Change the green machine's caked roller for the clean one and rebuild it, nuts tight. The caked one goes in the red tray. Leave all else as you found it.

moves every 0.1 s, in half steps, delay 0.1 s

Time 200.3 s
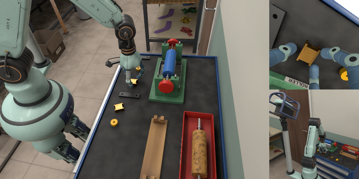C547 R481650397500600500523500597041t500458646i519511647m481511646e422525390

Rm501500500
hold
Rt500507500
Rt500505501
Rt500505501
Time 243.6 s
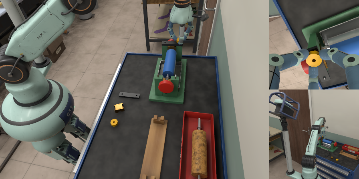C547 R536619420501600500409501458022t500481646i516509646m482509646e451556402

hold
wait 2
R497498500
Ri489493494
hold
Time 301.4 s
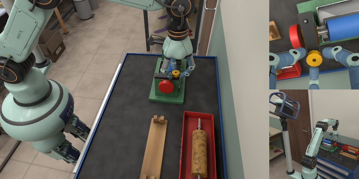C547 R523619369500600499568500573034t500475646i522513647m479512647e439539379

R500500500500382500500
R500500500500382500500
R500500500498380501500
R500500500498382501500
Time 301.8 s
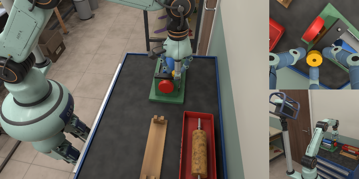C547 R523619369500600500486500599034t500475646i522513647m479512647e439539379

R500500500500390500500
R500500500500432500500
R500500500500474500500
hold
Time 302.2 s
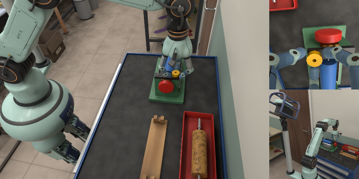C547 R523619369500600499430501572034t500475646i522513647m479512647e439539379

hold
R500500500500502500500t500504500i496497500m504498500
hold
R500500500500502500500t500504500i495497500m504498500
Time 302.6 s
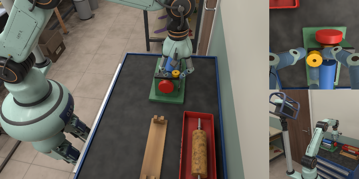C547 R523619369500600500429501571033t500476646i521512647m479512647e439539379

R500500500500504500500t500504500i495497500m504497500
R500500500500504500500t500504501i499500500m500499500
R500500500500510500500t500501500i497499499m502499499
R500500500500550500500t500504498i492496496m507496496
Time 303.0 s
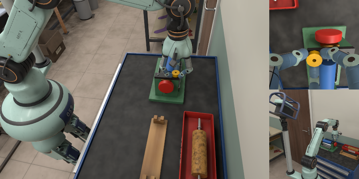C547 R523619369500600500431501573026t500480647i518510648m482511647e439539379

R500500500500594500500t500508495i487493493m513493493
R500500500500614500500t500510495i484492492m514491493
R500500500500618500500i485493492
R500498500500620500500i484494493
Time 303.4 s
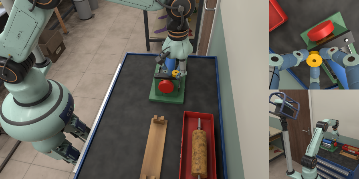C547 R523620369500600499494501600022t500481646i517508646m484511646e439539379

R500498500500620500500m512491494
R500498500499616498500i484495493
R500498500499616498500
R500500500502618499500
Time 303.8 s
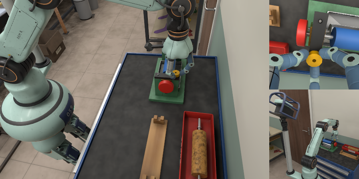C547 R523619369500600499574501567022t500481646i517508646m484510646e439539379

R500500500502618499500
R500498500500618500500
R502498499500618500500
R502500499500620500500
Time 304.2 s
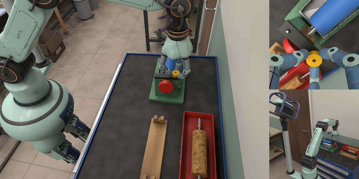C547 R523620369500600499600500496022t500481646i517508646m484510646e439539379

R500500500500618500500
R500498500500618500500
R499498498502618499500
R499500498500620497500
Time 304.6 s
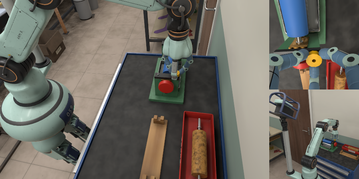C547 R523620369499600500550500414022t500481646i517508646m483510646e439539379

R500498500500618500500i485496493m512491493
R500498500500618500500
R500500500500620500500
R498498501500618500500
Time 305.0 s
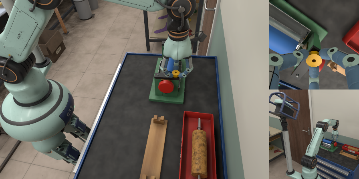C547 R523620369500600500464500407022t500481646i516509646m483510646e439539379

R500498500500618500500
R500500500500616500500
R498500501499608498500
R498498501500570500500
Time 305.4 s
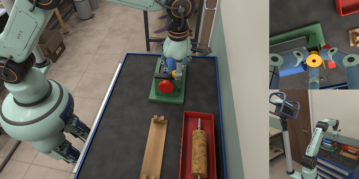C547 R523620369500600500405500469022t500481646i516509646m483510646e439539379

R500498500500526500500
hold
Rt500506498i490497496m509494496
hold
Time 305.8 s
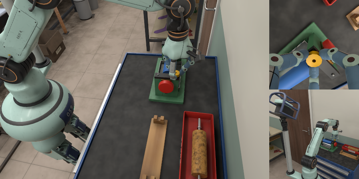C547 R523620369500600500401500489023t500481646i516509647m483510646e439539379

Rt500506497
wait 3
R500498500500498500500t500505498i492498497m507495497
R500498500500490500500t500502499i497499499m502498499
R498498501500450500500t500499500i501501500m499501500
R498498501500406500500t500497500i503501500m498502500
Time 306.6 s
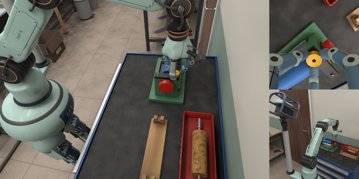C547 R523620369500600500401500486024t500481646i517510647m482510647e439539379

R501498502500386500500t500496500i503502500m497503500
R500500500500382500500
R500502500500380500500i503502500
R500500500500380500500
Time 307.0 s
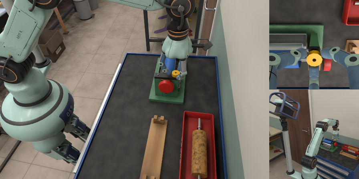C547 R523619369500600500450500413032t500476646i520512647m479512647e439539379

R500500500500382500500
R500500500500382500500
R500500500498382501500t500499501
R500500500498384501500
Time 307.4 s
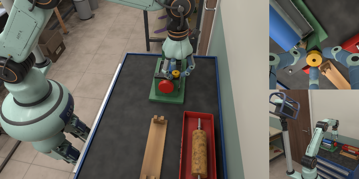C547 R523619369500600500526500404034t500476646i522513647m478512647e439539379

R500500500500380500500
R500500500501380502500
R500500500500382500500
R500500500500384500500
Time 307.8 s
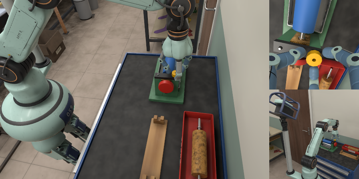C547 R523619369500600500596500471035t500475647i522513647m478512647e439539379

R500498500498382501500
R500500500498380501500
R500500500500382500500
R500500500500382500500
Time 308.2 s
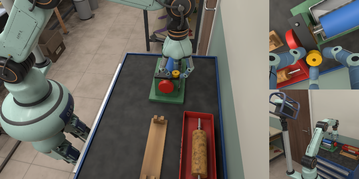C547 R523619369500600499588500547035t500475647i522513647m478512647e439539379

R500500500500382500500
R500500500498382501500
R500500500498382501500
R500500500500382500500
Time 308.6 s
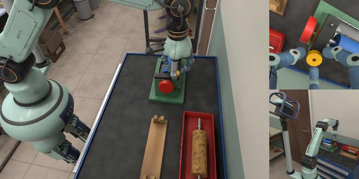C547 R523619369500600499507501600035t500475647i522513647m478512647e439539379

R500500500500382500500
R500500500500390500500
R500500500500432500500
R500500500500476500500
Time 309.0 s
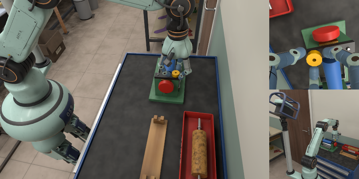C547 R523619369501600500437501578035t500475647i522513647m478512647e439539379

hold
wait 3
R500502500
hold
hold
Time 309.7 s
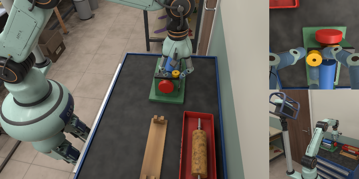C547 R523620369501600500429501571035t500475647i522513647m478512647e439539379

hold
Rt500506500i495497500m505497500
R500500500500502500500
Rt500506500i495497500m505497500
R500500500500502500500t500506500i495497500m505497500
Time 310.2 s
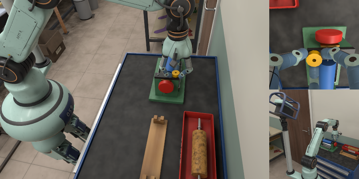C547 R523620369501600500430501571026t500479647i518511647m482510647e439539379

R500500500500504500500t500503498i497498498m504498498
R500500500500512500500t500507496i491495495m509495495
R500500500500550500500t500511494i486492492m513492492
R500500500500594500500t500512494i485492492m514492492
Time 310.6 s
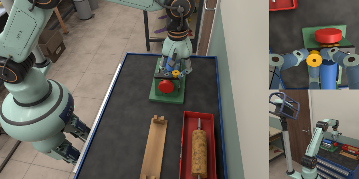C547 R523620369500600500444501583023t500481646i517510647m484510646e439539379

R500498500500614500500t500511495
R500498500500618500500
R500498500500620500500
R500498500500618500500m512491494
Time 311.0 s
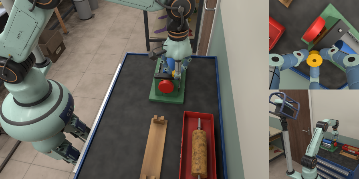C547 R523620369500600499516501599022t500481646i517509646m484510646e439539379

R500498500500620500500
R500498500500618500500
R500498500500618500500
R500498500502618499500
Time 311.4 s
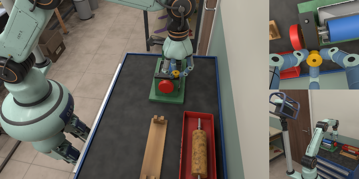C547 R523620369499600499592501539022t500481646i517509646m484510646e440540379

R500498500500618497500
R500498500500616500500
R500498500500620500500
R500498500500620500500
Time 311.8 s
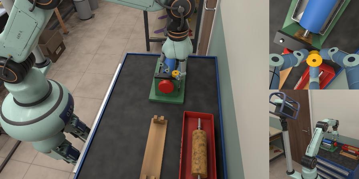C547 R523620369500600500593500463022t500481646i517509646m484510646e439539379

R500498500500618500500
R500500500500618500500
R500498500499618498500i485494493m512491493
R500498500499620498500
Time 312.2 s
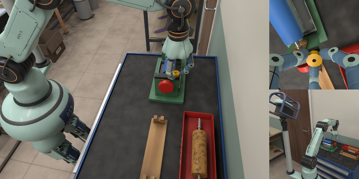C547 R523620369500600499519500402022t500481646i517509646m484509647e439539379

R500498500502618499500
R500498500502616499500
R500498500500620500500
R500498500500618500500
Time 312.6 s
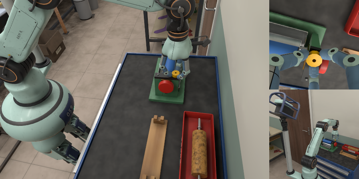C547 R523620369500600500435500424022t500481646i516510646m483509647e439539379

R500498500500618500500
R500498500500610500500
R500498500500570500500
hold
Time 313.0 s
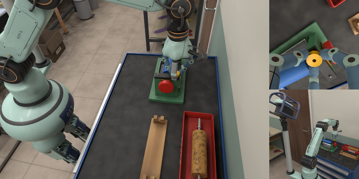C547 R523620369500600500401500487022t500481646i516510646m483509647e439539379

R500498500500504500500
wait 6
R500496500
hold
hold
Rt500508497i490494495m510493495
R500498500499490498500t500503499i496498498m504498498
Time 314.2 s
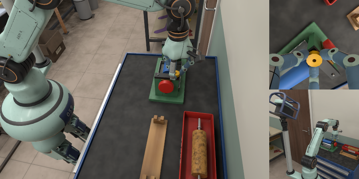C547 R523620369500600500401500489022t500481646i516510646m483509647e439539379

R500498500499448498500t500499500i501501500m499501500
R500498500500406500500t500497500i503501500m498502500
R500498500498386501500t500495500i504502500m496502500
R500500500498382501500
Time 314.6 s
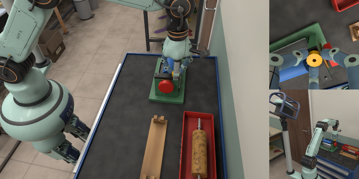C547 R523619369501600500417500444027t500479647i518512647m481510647e439539379

R500500500501382502500m498501500
R500500500501380502500m499501500
R500500500500382500500i501500500
R500500500500382500500
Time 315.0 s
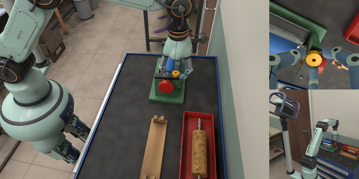C547 R523619369500600500481500402033t500475647i521513647m478512647e439540379

R500500500500380500500
R500500500500382500500
R500500500500382500500
R500500500500382500500
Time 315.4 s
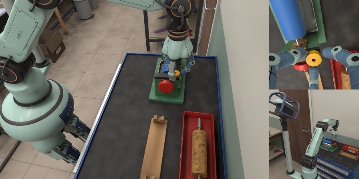C547 R523619369500600500565500424034t500475647i521513647m478512647e439539379

R500500500498382501500
R500500500498382501500
R500500500500380500500
R500500500501380502500
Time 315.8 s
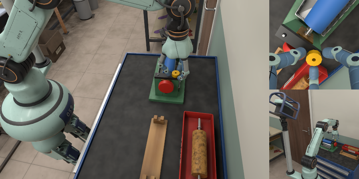C547 R523619369500600499600500503034t500475647i521513647m478512647e439539379

R500500500498382501500
R500500500500382500500
R498500501500382500500
R500500500500380500500
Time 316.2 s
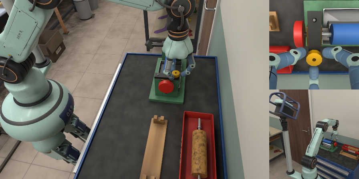C547 R523619369500600500551500586034t500475647i521513647m478512647e439539379

R500500500500380500500
R500500500498382501500
R500500500498384501500
R500500500500390500500
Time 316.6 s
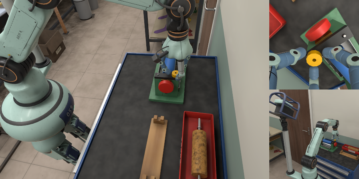C547 R523619369500600499465501594034t500475647i521513647m478512647e439539379

R500500500500430500500
R500500500500474500500
R500500500
hold
